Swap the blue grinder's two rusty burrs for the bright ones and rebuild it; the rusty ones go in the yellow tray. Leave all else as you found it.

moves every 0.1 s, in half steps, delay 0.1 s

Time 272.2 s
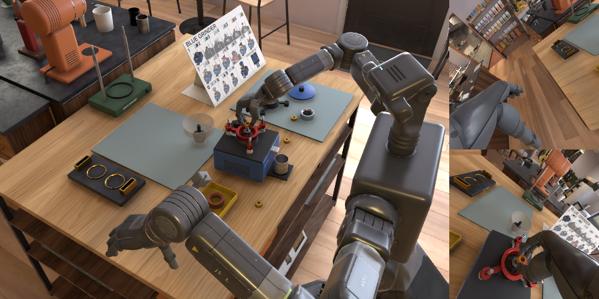C544 R516743537500600500423500564012t515534624i524561625m506561624r489543556l478542551e602692565 L456688371500600500589500454096t515512623i521394624m504394625r487393622l472396602e535672319

R500524502
R502528502
R502522502
hold
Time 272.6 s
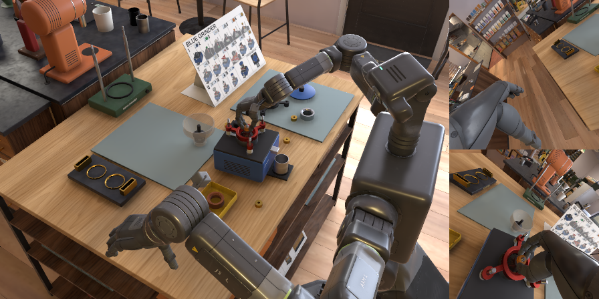C544 R516748537500600500423500564012t515534624i524561625m506561624r489543556l478542551e602695565 L456688371500600500589500454096t515512623i521394624m504394625r487393622l472396602e535672319

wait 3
Rt501507498i499497499m500496499
R500502502500498500500t501500500i500500501m500499500
Rt500499500i500501500m500501500
R502500502500500500500t500499500i500501500m500502500
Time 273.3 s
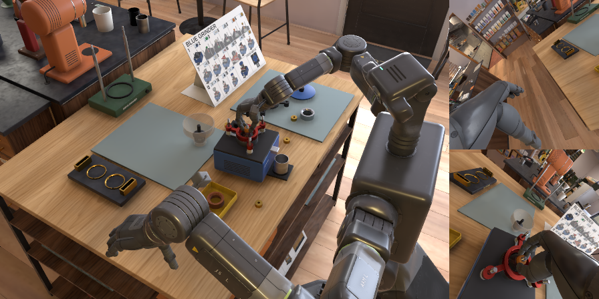C544 R516748537500600500423500563013t515533624i524562625m506561625r489543556l478542551e602695565 L456688371500600500589500454096t515512623i521394624m504394625r487393622l472396602e535672319

R502486502500502500500t500498500i500502500m500503500
R504468504t500498500i500503500m500503500
R513452513500508500500t500491500i500509499m500509500r500500503l501499503
R530448528500516500500t500486501i500514500m500514501r500499504l500499503
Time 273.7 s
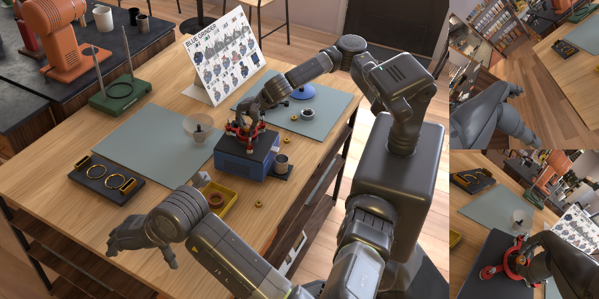C544 R516746537500600500423500564018t515531624i524564626m506564625r489543556l478542551e602694565 L456688371500600500589500454096t515512623i521394624m504394625r487393622l472396602e535672319

R554460553500524500500t500482500i500517500m500517500r500498507l501498506e555486510
R573480569500524500500t500481500i500517500m500517500l500499503e579496509
R583502579500526500500i500512500r500501503l500500503e591506510
R583520579500526500500r500500502l500500502
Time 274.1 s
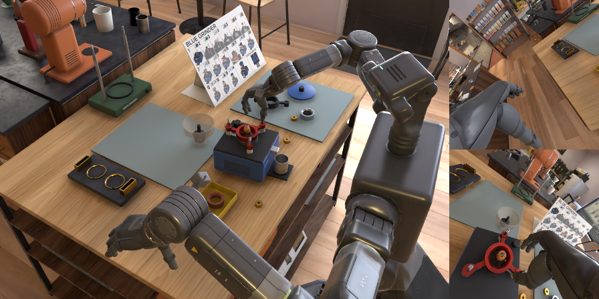C544 R525738546500600500432500574057t515512624i524583625m506584625r490541563l478540556e612691567 L456688371500600500589500454096t515512623i521394624m504394625r487393622l472396602e535672319

R579532577500526500500r500500502
R577544575500524498500l501500501
R575548571500524498500r500500501l501500501
R575548571500526500500r500499501
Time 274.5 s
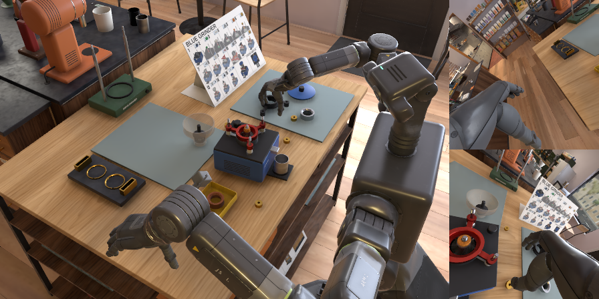C544 R543745563500600500448500585070t515504624i524589625m506589625r490541565l478540558e633697567 L457688371500600500589500454096t515512623i521394624m504394625r487393622l472396602e535672319

R575548571500526500500
R575550573500524500500l500499501
R573550573500524500500
R575550573500526500500
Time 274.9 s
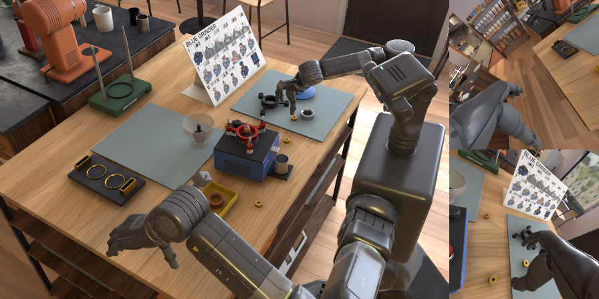C544 R556754575500600500461500592070t515504624i524589625m506589625r490540566l479539559e644700565 L457688371500600500589500454096t515512623i521394624m504394625r487393622l472396602e535672319

R575550573502526500500
R573548569502524500500
R569544566500522498500
R560538558500520500500
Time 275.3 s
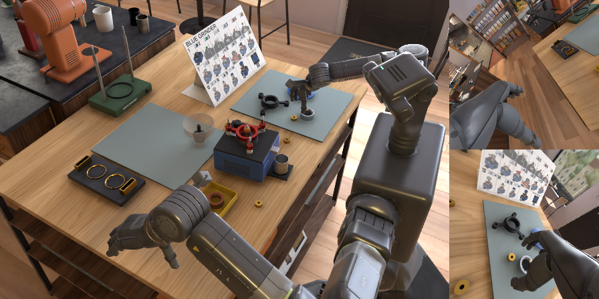C544 R571764589500600500477500597070t515504624i524589625m506589625r490540566l478539560e655702561 L457688371500600500589500454096t515512623i521394624m504394625r487393622l472396602e535672319

R545530545500516500500
R532522532500512500500
R515510517
R505504508
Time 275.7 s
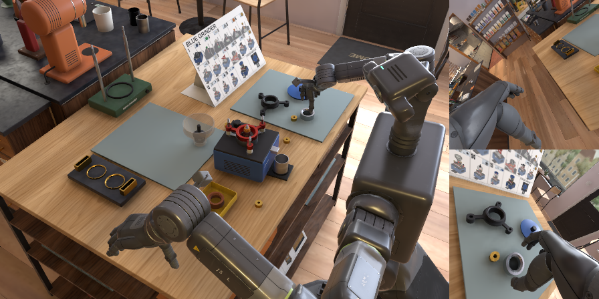C544 R581771599500600499489501599070t515504624i524589625m506589625r490540566l478539560e659702559 L457688371500600500589500454096t515512623i521394624m504394625r487393622l472396602e535672319

hold
hold
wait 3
R496498498
hold
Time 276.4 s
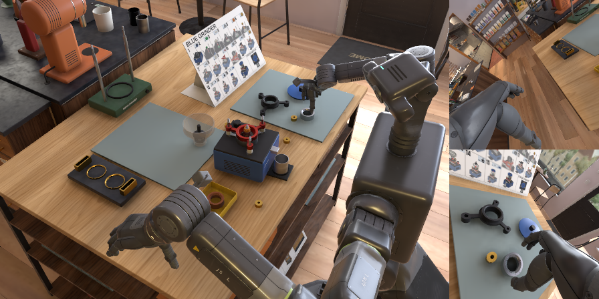C544 R581771600500600500489500599070t515504624i524589625m506589625r490540566l478539560e659702559 L457688371500600500589500454096t515512623i521394624m504394625r487393622l472396602e535672319

hold
hold
R500516500
R500532502
R502544502
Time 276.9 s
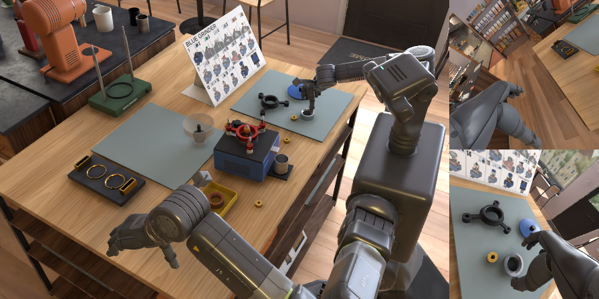C544 R581773599500600500489500599070t515504624i524589625m506589625r490540566l478539560e658702559 L457688371500600500589500454096t515512623i521394624m504394625r487393622l472396602e535672319

R500542502
R500534500
R498524500
R498512500
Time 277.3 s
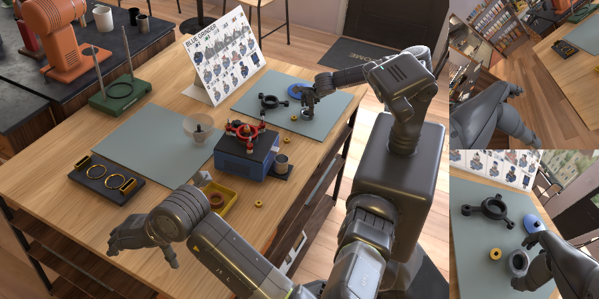C544 R581780600500600500489500599070t515504624i524589625m506589625r490540566l478539560e657703560 L457688371500600500589500454096t515512623i521394624m504394625r487393622l472396602e535672319

hold
hold
Rt500504500i500497500m500497500
Rt500509500i500492500m500492500
Rt500513500i500488500m500488500
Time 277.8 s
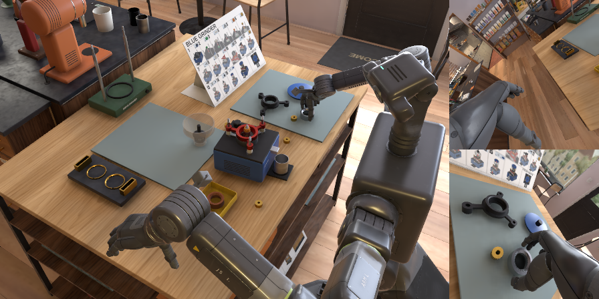C544 R581781600500600500489500599066t515506624i524587625m506587625r490540566l478539560e656703560 L457688371500600500589500454096t515512623i521394624m504394625r487393622l472396602e535672319

Rt500512500i500488500m500488500
Rt500501500i499500500m500501500
Rt501511499i499497500m500497499r500501498l501501498
Rt502523496i499491499m500491498r500500497
Rt502528494i499487498m500487497l501500497
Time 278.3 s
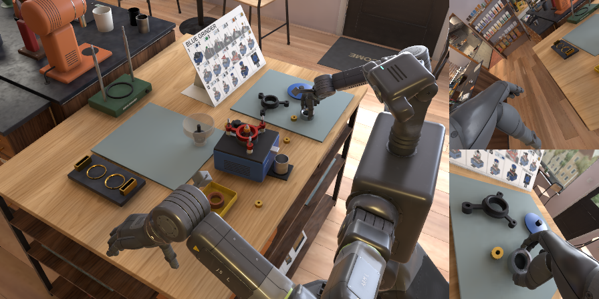C544 R581781599500600500489500599052t515514624i523580626m506581625r490540565l479539559e656703560 L457688371500600500589500454096t515512623i521394624m504394625r487393622l472396602e535672319

Rr500500497l501500497
Rt502529493i499484497m500484496r500500497
R500492502r500500497l500500498
R498480500r500500497l500500498
R494462496500496500500
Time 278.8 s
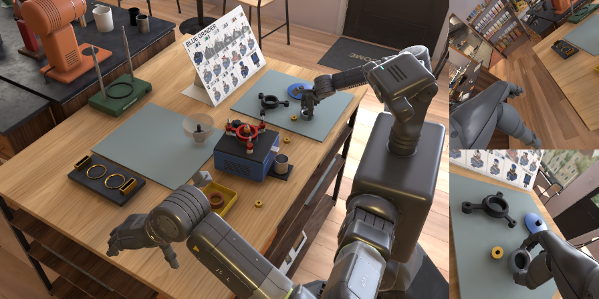C544 R581781600500600500489500599049t515515624i524579625m507580625r490540560l479539555e656703560 L457688371500600500589500454096t515512623i521394624m504394625r487393622l472396602e535672319

R485448487500490500500r500501497l500501498
R468440470500484500500
R449438453500480500500
R434436440500476500500r500501499l500501499
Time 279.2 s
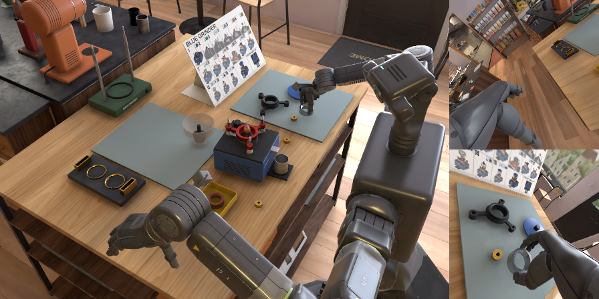C544 R579773597500600500484500599049t515515624i524579625m507580625r490541558l478540552e658702559 L457688372500600500589500454096t515512623i521394624m504394625r487393622l472396602e535672319

R430438437500476500500
R429436435500476500500
R431438434500478500500r500501499l500501499
R431438434500476500500e449486519
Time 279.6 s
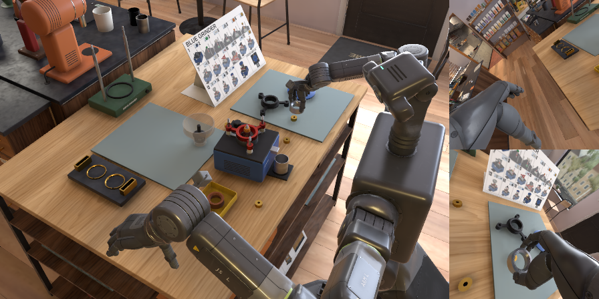C544 R566761585500600500468500595049t515515624i524579625m507580625r490541557l478541552e653702562 L457688371500600500589500454096t515512623i521394624m504394625r487393622l472396602e535672319

R432438436500476500500e443480520
R430436437500476500500e437476518
R432440436500478498500e435480518
R429438435500476500500e431478515
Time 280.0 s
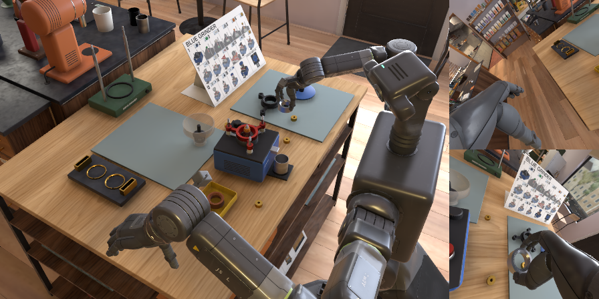C544 R550747571500600500452500588049t515515624i524579625m507579625r490542556l478542551e638698566 L457688371500600500589500454096t515512623i521394624m504394625r487393622l472396602e535672319

R429442435498476500500e426474507
R427450433498476500500e422470505
R423458429500476500500
R423470427500476500500
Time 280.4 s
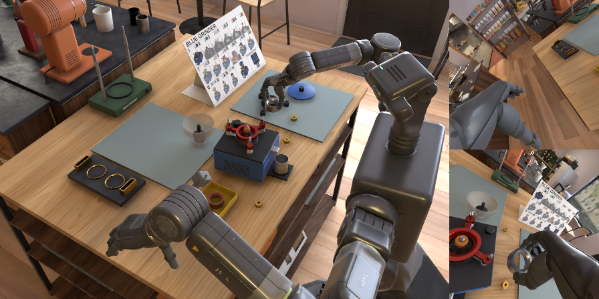C544 R536737557500600500438500579049t515515624i524579625m507579625r490542556l478542551e623692568 L456688371500600500589500454096t515512623i521394624m504394625r487393622l472396602e535672319

R423478427500476500500
R429488433498478500500
R438494442500482502500e433484488
R453498455500486502500t504530493r499501500
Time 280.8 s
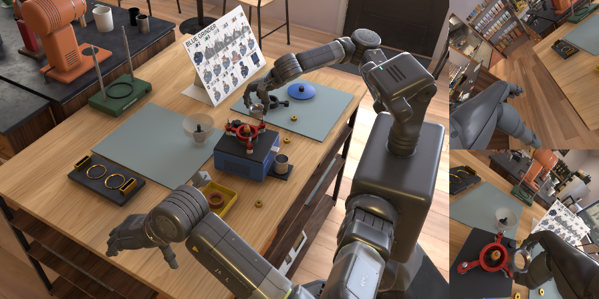C544 R521733543501600500427501568049t515515624i524579625m507579625r490542556l478542551e607689566 L456688371500600500589500454096t515512623i521394624m504394625r487393622l472396602e535672319

R466496466500490502500
R483496483
hold
hold
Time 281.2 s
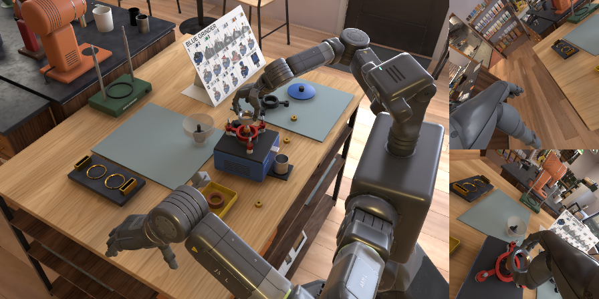C544 R515733537500600500423500564049t516515624i524579625m507579625r489543556l478542551e601688564 L456688371500600500589500454096t515512623i521394624m504394625r487393622l472396602e535672319

hold
hold
hold
R504498502
hold
